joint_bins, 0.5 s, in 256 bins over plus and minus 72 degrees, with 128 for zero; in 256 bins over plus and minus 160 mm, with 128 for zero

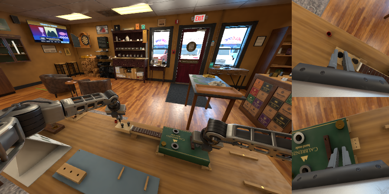R joints 81 44 -100 101 -124 67 74, 521 -200 62, 42 -6 -91, -13 -99 0, 12. L joints 82 42 -90 72 -110 66 43, 615 286 100, 37 6 -93, 14 -99 0, 16. Torso joints 471. Base. Camera 130 17 515, 88 16 -44, 18 -98 0

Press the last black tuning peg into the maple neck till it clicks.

128 128 128 128 128 128 128 27 126 127 128 126 129 126 126 0 128 128 128 128
